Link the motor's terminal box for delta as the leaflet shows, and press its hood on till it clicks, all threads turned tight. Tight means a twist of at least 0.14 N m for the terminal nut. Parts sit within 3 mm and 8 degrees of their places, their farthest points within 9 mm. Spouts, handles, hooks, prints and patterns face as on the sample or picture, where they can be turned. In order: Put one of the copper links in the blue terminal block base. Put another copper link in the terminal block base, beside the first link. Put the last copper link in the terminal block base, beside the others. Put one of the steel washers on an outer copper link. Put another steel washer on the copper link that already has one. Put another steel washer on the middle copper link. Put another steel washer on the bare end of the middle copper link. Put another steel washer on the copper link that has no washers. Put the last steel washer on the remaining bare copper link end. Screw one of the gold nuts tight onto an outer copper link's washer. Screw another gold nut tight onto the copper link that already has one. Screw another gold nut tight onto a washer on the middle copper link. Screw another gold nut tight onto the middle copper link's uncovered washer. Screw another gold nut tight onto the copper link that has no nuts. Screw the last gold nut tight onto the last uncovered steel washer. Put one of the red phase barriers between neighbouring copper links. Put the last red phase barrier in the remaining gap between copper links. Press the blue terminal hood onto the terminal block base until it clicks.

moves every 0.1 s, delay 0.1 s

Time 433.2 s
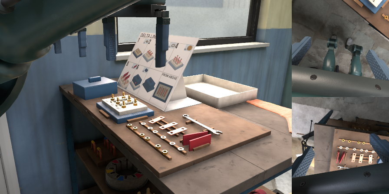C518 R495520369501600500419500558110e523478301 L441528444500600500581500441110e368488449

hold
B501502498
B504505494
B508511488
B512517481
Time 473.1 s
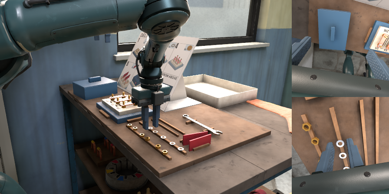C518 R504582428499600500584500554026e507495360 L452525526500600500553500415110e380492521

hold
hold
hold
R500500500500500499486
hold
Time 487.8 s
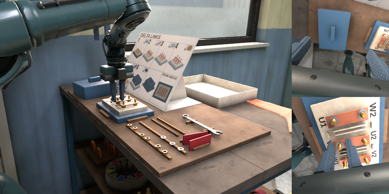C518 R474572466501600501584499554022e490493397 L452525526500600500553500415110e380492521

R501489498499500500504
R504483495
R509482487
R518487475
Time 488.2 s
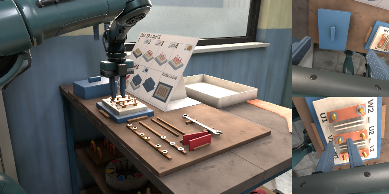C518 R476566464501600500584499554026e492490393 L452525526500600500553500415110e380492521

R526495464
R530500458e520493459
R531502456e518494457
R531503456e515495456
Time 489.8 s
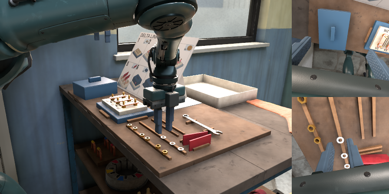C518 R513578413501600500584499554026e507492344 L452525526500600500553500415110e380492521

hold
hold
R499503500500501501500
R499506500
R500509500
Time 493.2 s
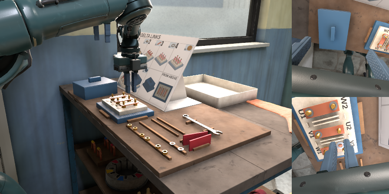C518 R485565470500600500585500553015e489493398 L452525526500600500553500415110e380492521

R496509507
R500507501
hold
hold
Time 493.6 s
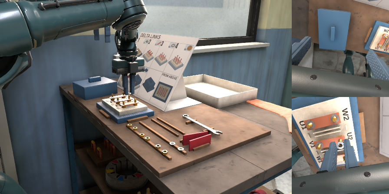C518 R484568472500600500585500553015e488495399 L452525526500600500553500415110e380492521

R500500500
hold
R500501500
R500502500
R500504500
R500505500
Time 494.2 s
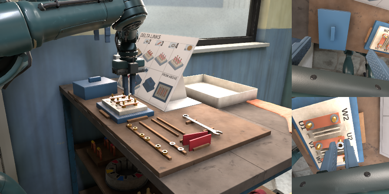C518 R484569472500600500585500553015e488495399 L452525526500600500553500415110e380492521

R500506500
R500506500
R500506500
R500506500
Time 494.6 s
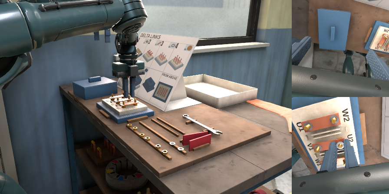C518 R484571472500600500585500553015e488497400 L452525526500600500553500415110e380492521

R500505500
hold
hold
R500502500500500500510
R500502500500500500508
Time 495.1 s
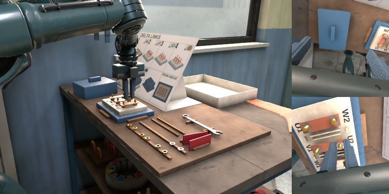C518 R484572472500600500585500553015e488497400 L452525526500600500553500415110e380492521

hold
hold
R499501500
R499497500
R499491499
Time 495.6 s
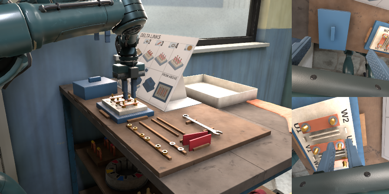C518 R484572472500600500585500553023e488497400 L452525526500600500553500415110e380492521

R502484495
R506481488
R512486476
R517493465
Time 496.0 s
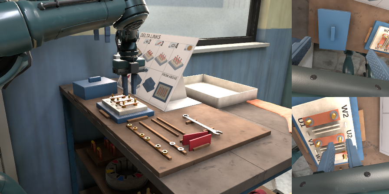C518 R486566469500600500585500553023e492492394 L452525526500600500553500415110e380492521

R521499457
R523501453e520489457
R523502452
R524502451
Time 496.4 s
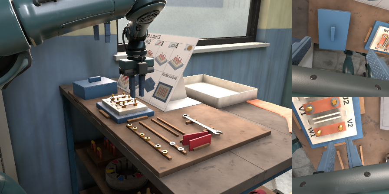C518 R495566451501600501585499553023e501488376 L452525526500600500553500415110e380492521

R523503452
R524503451
R523503451499500501500
R523503452e503499456
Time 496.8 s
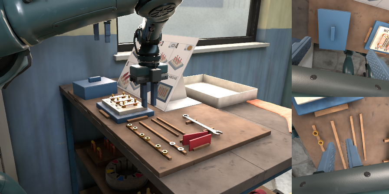C518 R505567431501600501585499553023e505488356 L452525526500600500553500415110e380492521

R523503453
R522503455
R519506460
R516508468
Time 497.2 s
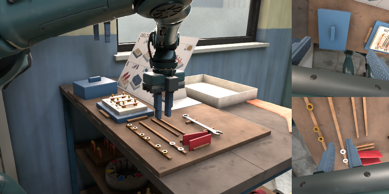C518 R515568411500600500585500553023e505489339 L452525526500600500553500415110e380492521

R510513479
R505516488
R502514495
R501509499
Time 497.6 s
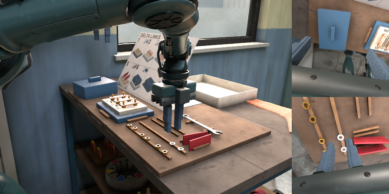C518 R519573403500600500585500553023e505492334 L452525526500600500553500415110e380492521

R500504501
hold
R500500500500499500500
R500500500
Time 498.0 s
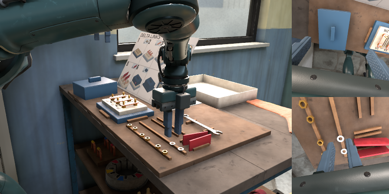C518 R519575403500600500585500553023e506493335 L452525526500600500553500415110e380492521

hold
R500501500
R500505500
R500511500
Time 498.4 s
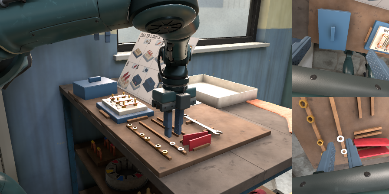C518 R519576403500600500584500554023e506493335 L452525526500600500553500415110e380492521

R500515500e502504506
R500515500
R500512500
R500508500e501508499
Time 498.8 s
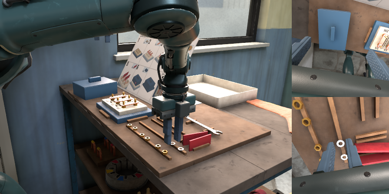C518 R519582403500600500584500554023e506495337 L452525526500600500553500415110e380492521

hold
R500501500
R500500499500500500489
hold
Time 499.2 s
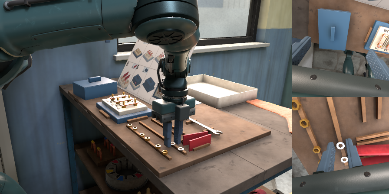C518 R519583403500600500584500554017e506496336 L452525526500600500553500415110e380492521

hold
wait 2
R500497500
R500493500
R500484501
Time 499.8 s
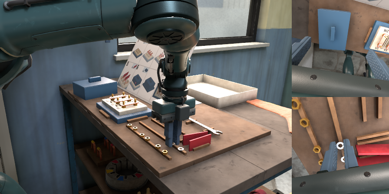C518 R519582403500600500584500554014e506496336 L452525526500600500553500415110e380492521

R500474501
R497467506
R491466513
R483473525
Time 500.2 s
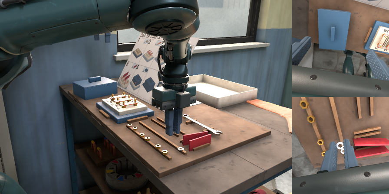C518 R518571405500600500584500554014e505491335 L452525526500600500553500415110e380492521

R475483536e501486531
R470493543
R467497546500501500500
R468500545
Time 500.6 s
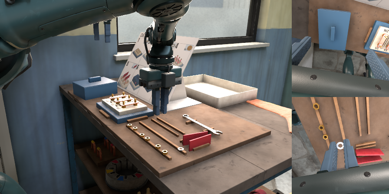C518 R507564420500600500584500554014e505487351 L452525526500600500553500415110e380492521

R467500546
R468501545
R468500545e489498547
R470501542
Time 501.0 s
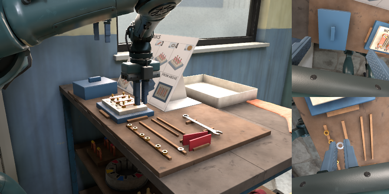C518 R493564439500600499585500553014e502487371 L452525526500600500553500415110e380492521

R473501538
R478504531
R484506523
R490508514
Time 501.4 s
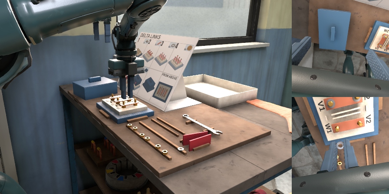C518 R482565454500600499585500553014e497489385 L452525526500600500553500415110e380492521

R497508506
R500506501
hold
hold
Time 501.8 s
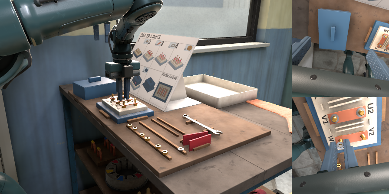C518 R480568456500600500585500553014e496490386 L452525526500600500553500415110e380492521

hold
R500501500
R500503500
R500504500500500499500
R501505500
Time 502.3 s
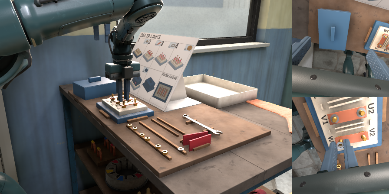C518 R480569456500600500585500553014e497490386 L452525526500600500553500415110e380492521

R500506500
R500506500
R500506500
R500506500
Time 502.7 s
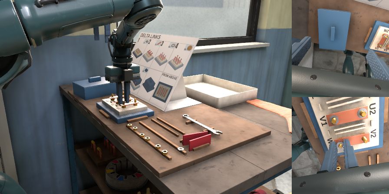C518 R480572456500600500585500553014e497492387 L452525526500600500553500415110e380492521

R500505500
hold
hold
R500500500
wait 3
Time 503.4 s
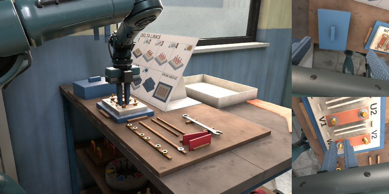C518 R480572456500600500585500553014e497492387 L452525526500600500553500415110e380492521

R500500500500500500508
hold
hold
R500498500
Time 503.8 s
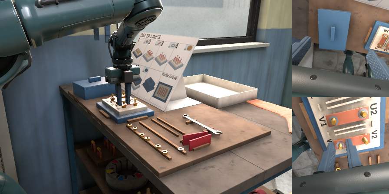C518 R480572456500600500585500553022e497492387 L452525526500600500553500415110e380492521

R500494500500500500504
R502488498500499500500
R504483494
R510484485500499500500
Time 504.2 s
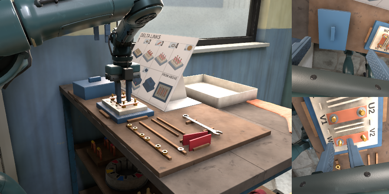C518 R481568455501600500584500554026e497490385 L452525526500600500553500415110e380492521

R518489474
R525495465500498501500
R528500460500497501500
R529503457
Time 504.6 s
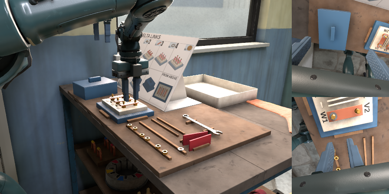C518 R491565442500600500583500556026e503488371 L452525526500600500553500415110e380492521

R530503457500498500500e509499456
R529502458499498500500e506499457
R530502457499498500500e504502457
R530503457499498500500e502504458
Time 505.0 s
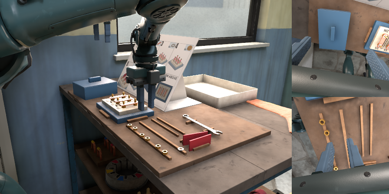C518 R503566424500600500581500559026e506488352 L452525526500600500553500415110e380492521

R530503457500497500500e499503459
R529503459
R528503460500498500500
R525505463499498500500
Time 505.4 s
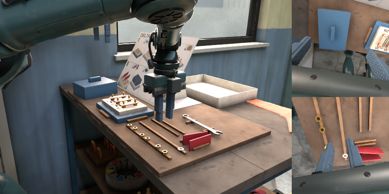C518 R516567406500600501579500561026e505490335 L452525526500600500553500415110e380492521

R521507469499498500500
R515512479
R509515488500499499500
R504514495
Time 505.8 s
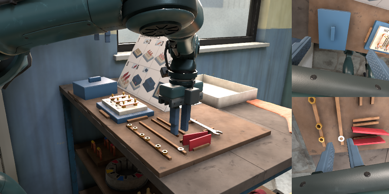C518 R523571397500600500578500563026e504493328 L452525526500600500553500415110e380492521

R501511499
R500506500
hold
hold
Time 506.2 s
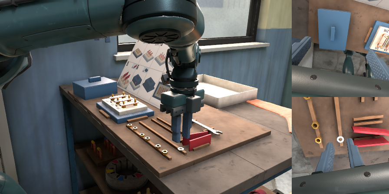C518 R523575396501600500577499563026e504495328 L452525526500600500553500415110e380492521

R500505500
R500511500
R499515501
R500515501e502502506
R500512500
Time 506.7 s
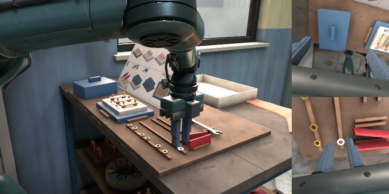C518 R523579397500600500578499563026e505497329 L452525526500600500553500415110e380492521

R500508500
R500505500
R500502500
hold
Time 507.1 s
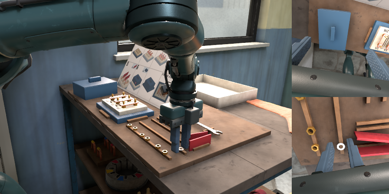C518 R523583397501600500578499563026e505497330 L452525526500600500553500415110e380492521

R500499500500500500486
hold
R500500500
hold
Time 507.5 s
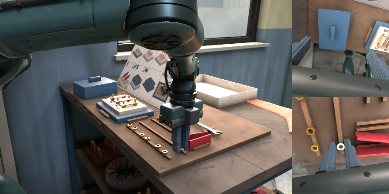C518 R523583397501600500578499563015e505497330 L452525526500600500553500415110e380492521

R500500500
R500496500500500501496
R500491500
R500481500
R499473501
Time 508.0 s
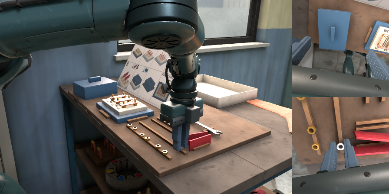C518 R523580397500600500578500563015e505496329 L452525526500600500553500415110e380492521

R497466508
R492466517
R485475530
R480485542e505488536
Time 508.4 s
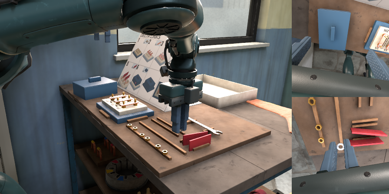C518 R521567401500600500578500563015e505491332 L452525526500600500553500415110e380492521

R477494548e505490545
R477498550
R476501549
R476501549
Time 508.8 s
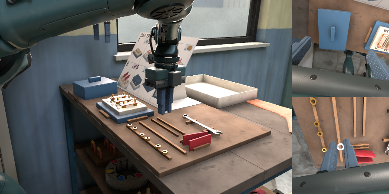C518 R511564421500600500577501563015e506488352 L452525526500600500553500415110e380492521

R476500549
R477499549
R477500549500500499500e488500548
R477501547
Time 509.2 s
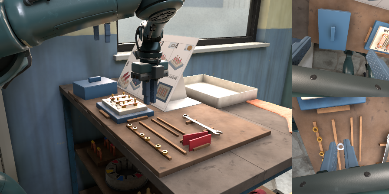C518 R502564439499600500577501563015e504489367 L452525526500600500553500415110e380492521

R479501543
R482501537
R486504529
R490507521
